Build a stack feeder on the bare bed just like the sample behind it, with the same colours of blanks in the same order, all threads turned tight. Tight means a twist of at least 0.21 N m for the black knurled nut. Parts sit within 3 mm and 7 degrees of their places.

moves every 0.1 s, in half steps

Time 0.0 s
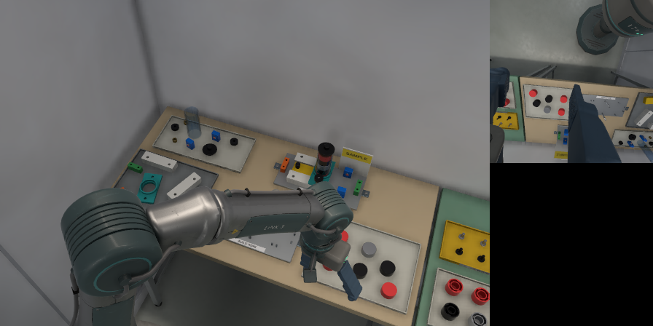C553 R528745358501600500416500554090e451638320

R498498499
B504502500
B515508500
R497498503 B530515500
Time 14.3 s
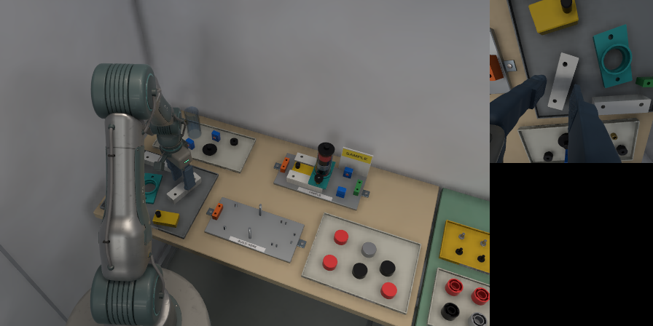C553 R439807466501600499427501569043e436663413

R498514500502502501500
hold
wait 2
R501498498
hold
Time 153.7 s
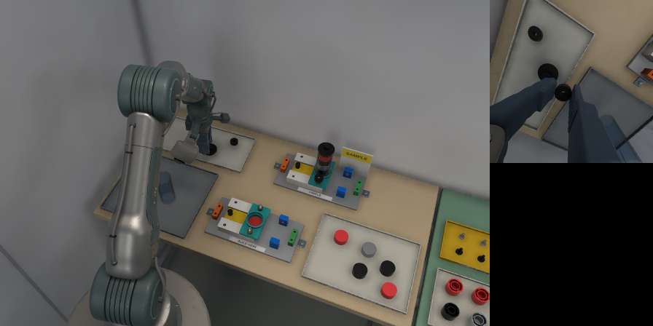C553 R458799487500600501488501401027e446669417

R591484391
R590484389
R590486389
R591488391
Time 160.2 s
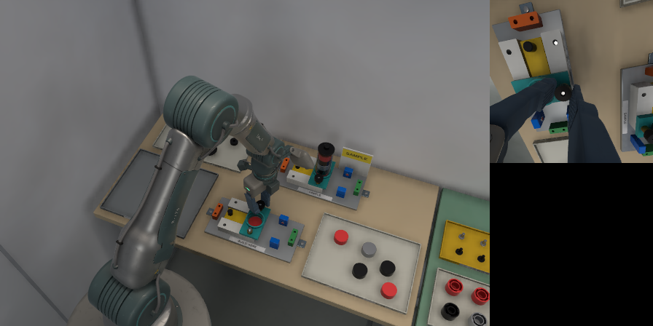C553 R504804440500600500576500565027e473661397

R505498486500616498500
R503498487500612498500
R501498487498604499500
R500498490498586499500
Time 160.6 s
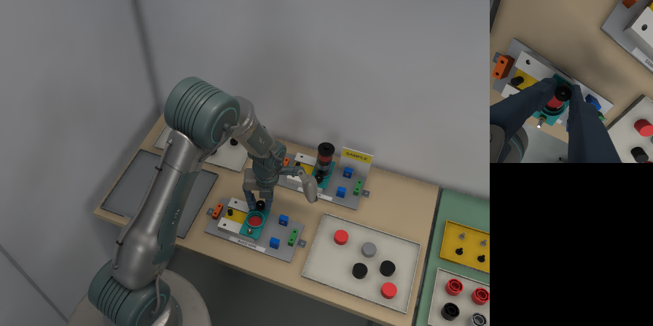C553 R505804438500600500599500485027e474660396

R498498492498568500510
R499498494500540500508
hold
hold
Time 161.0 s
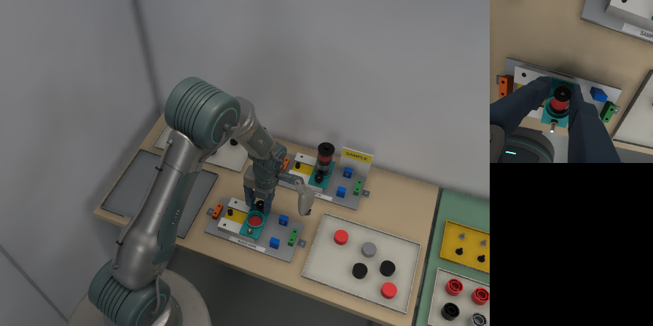C553 R505804437500600500592500462035e474660396

hold
hold
R502496501500466500500
R505496505500430500500
R502498510500402500500
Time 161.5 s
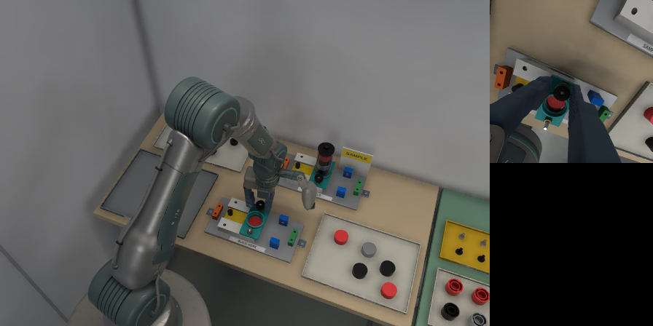C553 R506804438500600500599500484035e474660396

R499498513500390500500
R494498516502382501500
R491496515502380501500
R486498512502380501500
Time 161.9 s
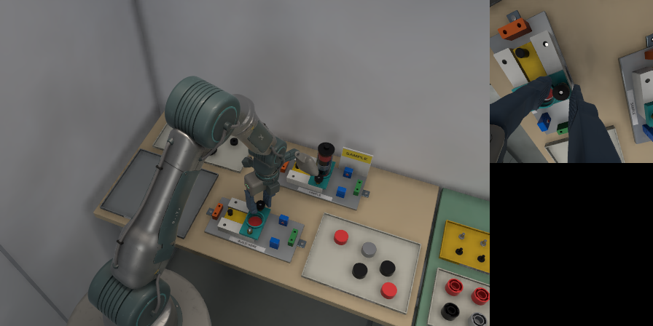C553 R506804440500600500586500551035e474661397

R483498508500380500500
R483498506500380500500
R482498502500380502500
R483496498502380501500
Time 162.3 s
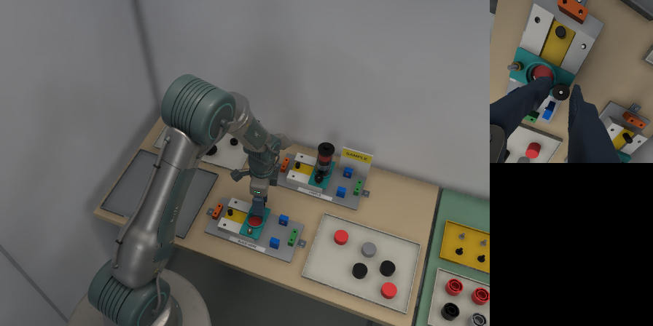C553 R503804442500600499519501598035e472661399

R482498494502380501500
R484496492500380502500
R485498489500380502500
R488498486500380502500
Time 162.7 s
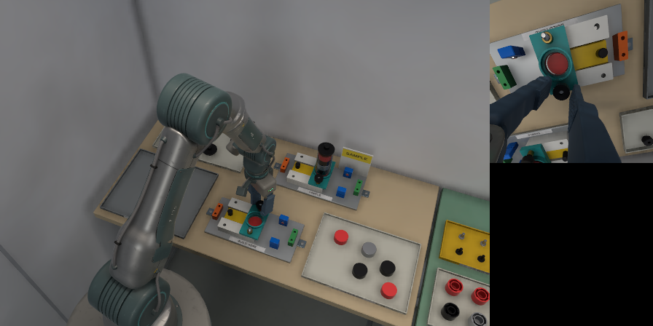C553 R499804441500600500431500573035e470660398

R490498484500380502500
R494498483500380502500
R497498480500380502500
R502498481500380500500
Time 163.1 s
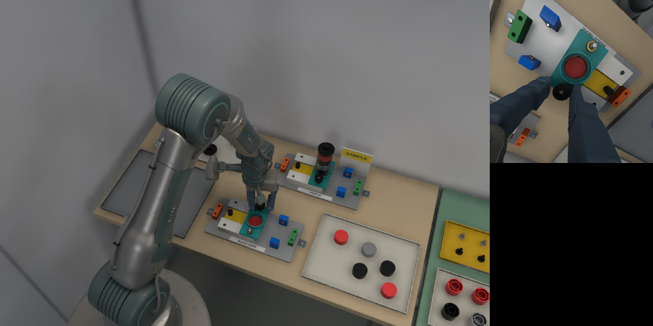C553 R498804438500600500400500497035e470659396

R504496483500380500500
R506498484500380500500
R509498485500380500500
R512498489500384500500
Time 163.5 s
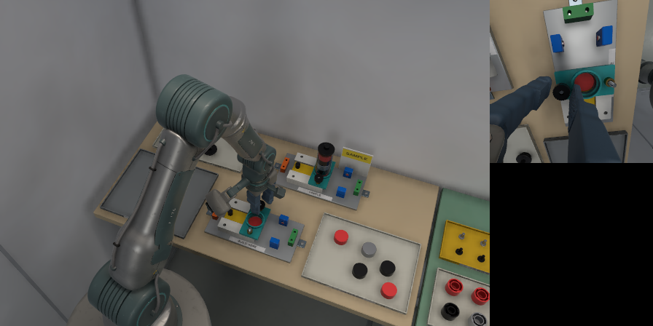C553 R499804435500600500436500423035e471658395

R513498493498392500500
R512498499498410500500
R509498502500432500465
R504498501500462500500
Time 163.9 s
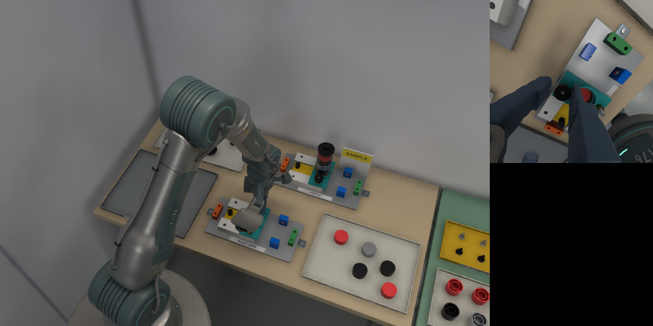C553 R502804435500600500495500400035e472659395

hold
R500498498500498500500
hold
hold
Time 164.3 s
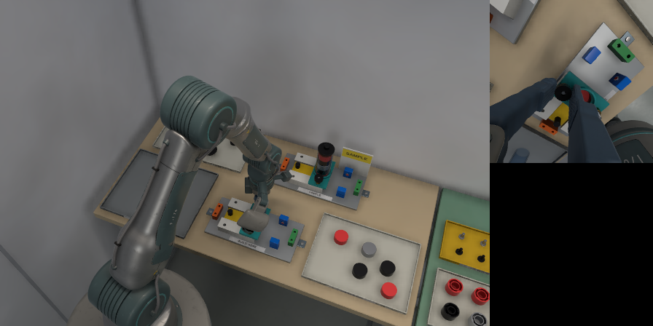C553 R502804435500600499502499400027e472659395

R496498499501534498500
R492498500501570498500
R488498503500600498500
R487498505500612500500
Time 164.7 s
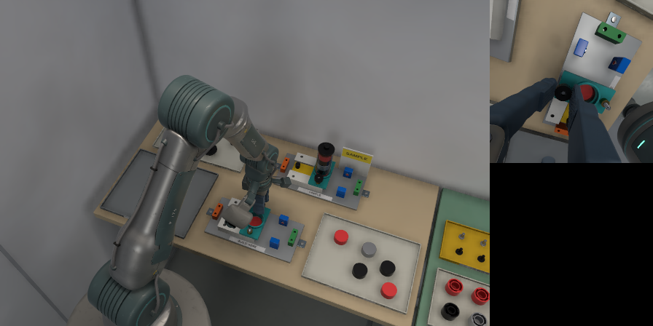C553 R501804435501600499462499407026e471659395

R487498507502618500500
R490498509502620500500
R492498510502620500500
R495498512502620500500
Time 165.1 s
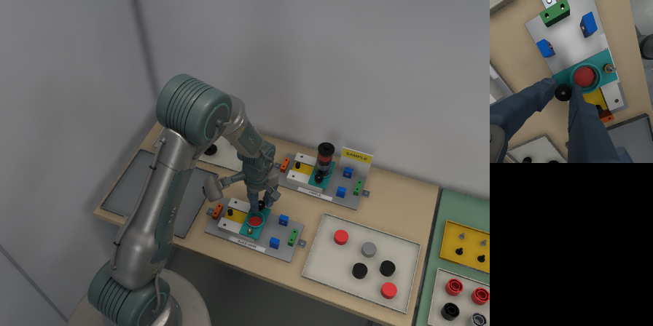C553 R499804437500600499406500466026e470659396

R499498513502620500500
R501498512501620498500
R505498511501620498500
R507498511501620498500
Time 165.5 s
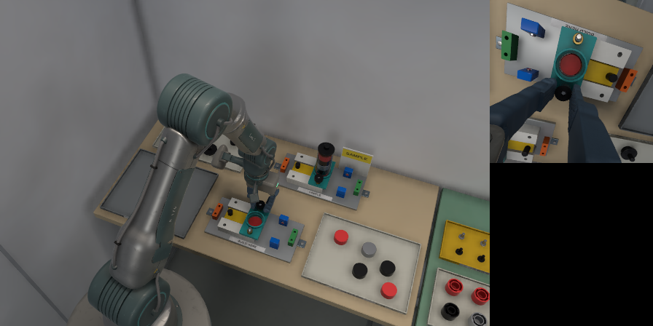C553 R499804440499600499412500548026e471660397

R508498508501620496500
R510498506499620496500
R511498503499620496500
R513498501500620498500
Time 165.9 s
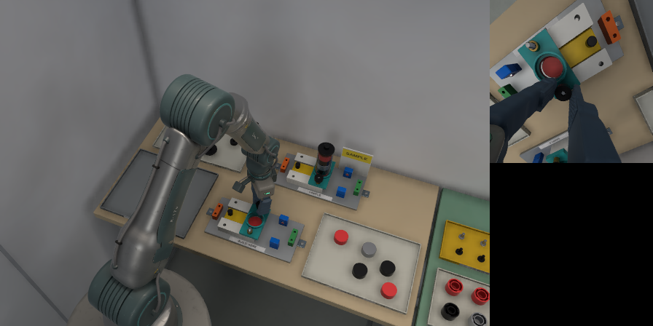C553 R501805441499600500478500598027e472661398

R514498497500620498500
R513498495498620499500
R511498493498620499500
R510498489498620499500
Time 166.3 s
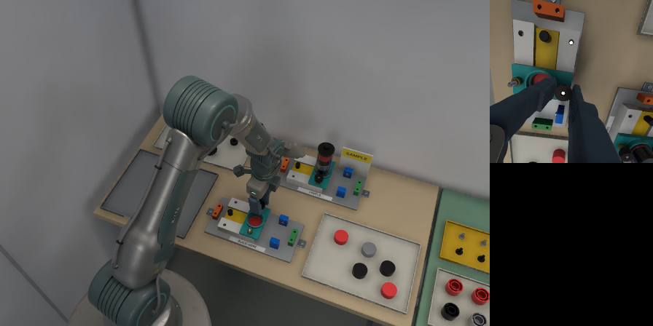C553 R504805441499600501558500581027e473661397

R507498488498620499500
R505498486498618499500
R502498485496614499500
R501498485496608499500
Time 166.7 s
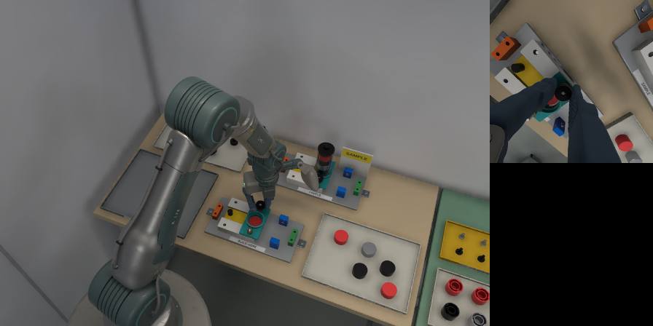C553 R505805439500600501599500512026e474660396

R497498488498590499500
R498498490500570500510
R497498495500540500508
hold
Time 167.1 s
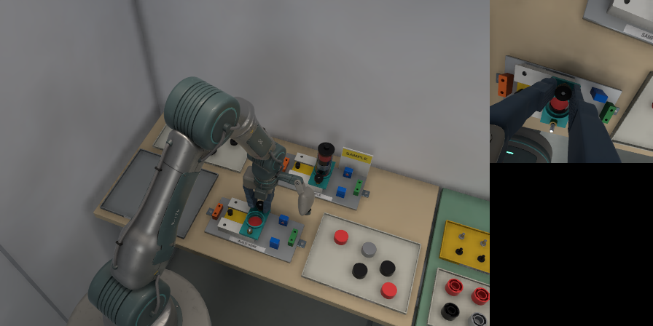C553 R505805437500600501593500462026e474660396

hold
hold
hold
hold
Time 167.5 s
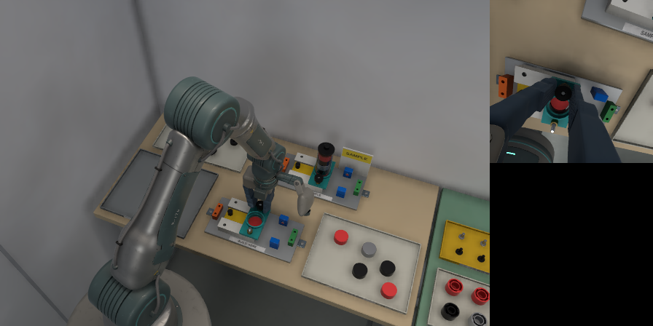C553 R505805437500600500592500462027e474660396

hold
hold
hold
R502496501500466500500
R506496507500430500500
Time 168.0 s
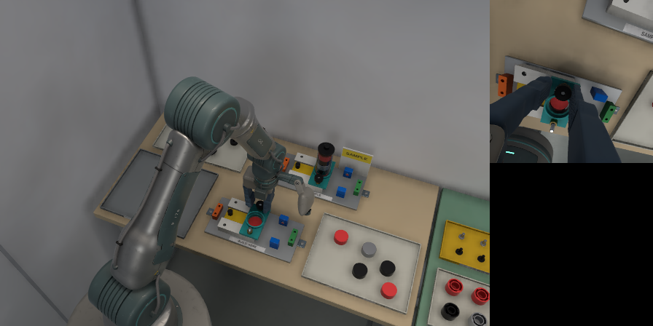C553 R505805437500600500595500469035e474660396

R505498511500402500500
R499500515500390500500
R494498516500382500500
R491496515500380502500
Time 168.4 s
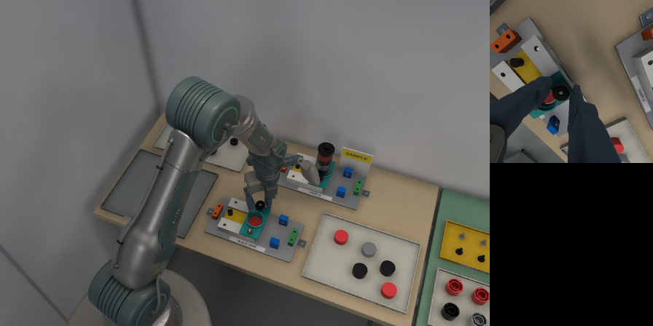C553 R506805440500600499591500541035e474661397

R486496510500380502500
R485498508502380501500
R483498506502380501500
R482498502502380501500
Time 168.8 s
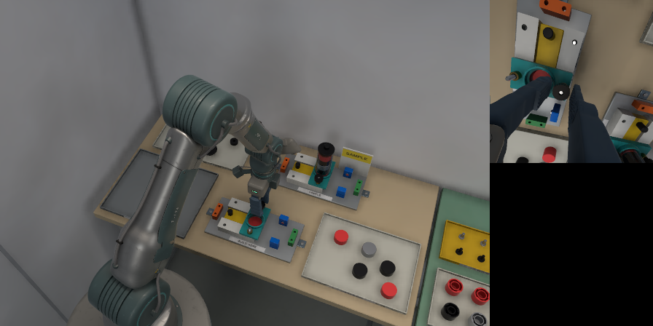C553 R503805442500600500530500596035e472661398

R481498498500380502500
R482498494500380502500
R484496494500380502500
R485496489502380501500
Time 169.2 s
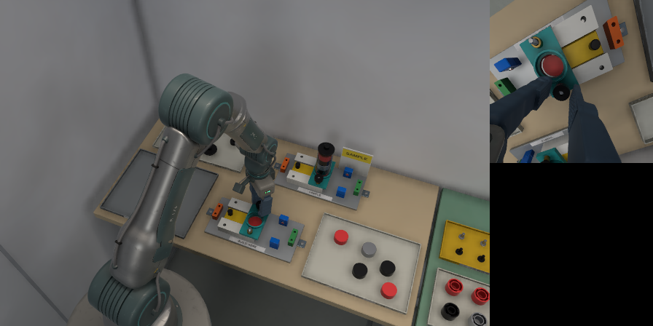C553 R500805442500600499457501590035e471660398

R486498487500380502500
R489498482500380502500
R494498483500380502500
R497498480500380502500
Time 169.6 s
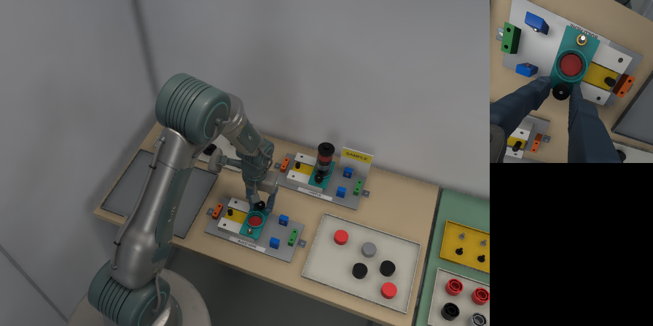C553 R498804439500600500404500528035e470659397

R502498481500380500500
R504498483500380500500
R506498484500380500500
R511498485500380502500
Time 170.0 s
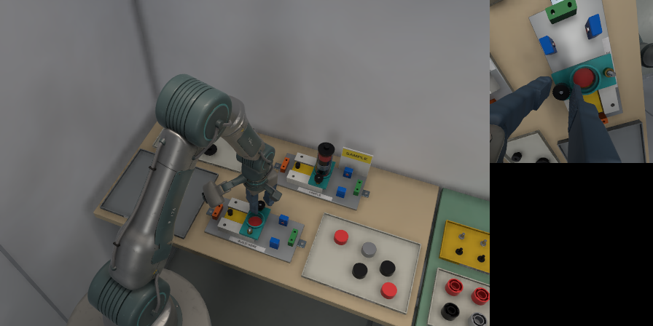C553 R498805436500600500415500447035e470658395

R514498488500384500500
R513498493500392500500
R510498500500410500500
R509496502500432500465
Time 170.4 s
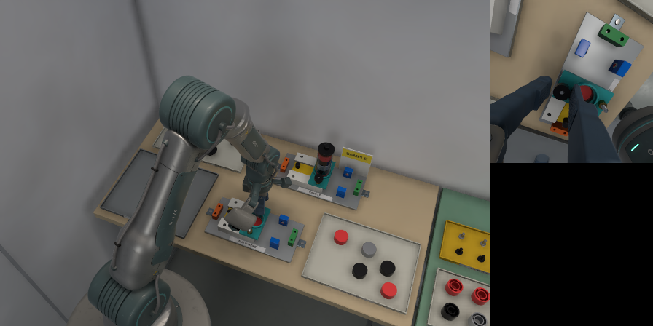C553 R501805434500600500484500401035e472659395

R504498501500462498500
R500498500500486498500
R498498499500498500500
hold
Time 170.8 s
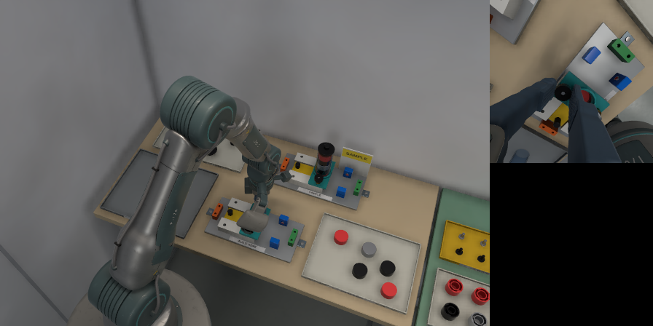C553 R502805435500600500502500400027e472659395

hold
hold
hold
R494498499500534500500
R490498500500570500500
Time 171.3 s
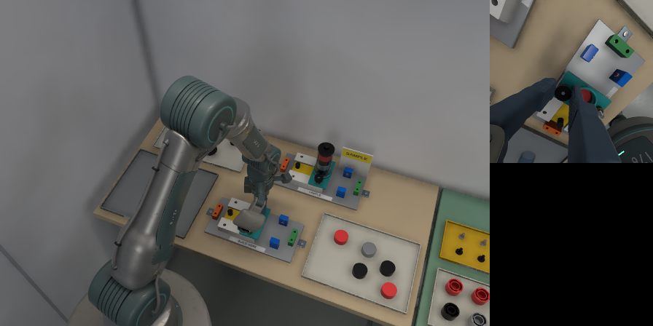C553 R502805435500600500487500401027e472659395

R488498503500598498500
R487498505500610500500
R487498507500618500500
R490498509502620500500
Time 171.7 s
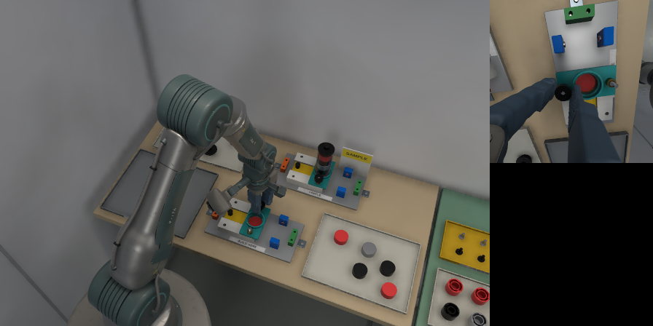C553 R499805436500600499421500439027e471659396

R493498512502620500500
R495498512502620500500
R499498513502620500500
R501498512501620498500
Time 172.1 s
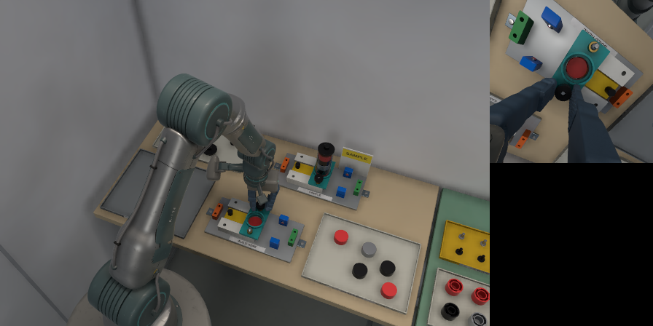C553 R499805439499600499402500518027e470659397

R505498511501620498500
R507498511500620498500
R508498508500620498500
R512498505499620496500
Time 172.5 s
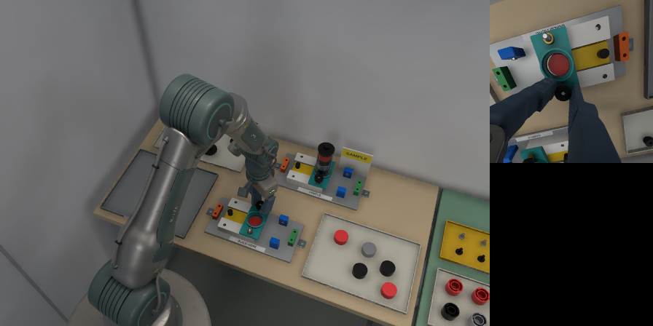C553 R500805441499600499440500580027e471660398

R513498503499620496500
R513498501499620496500
R514498497499620496500
R513498495497620497500
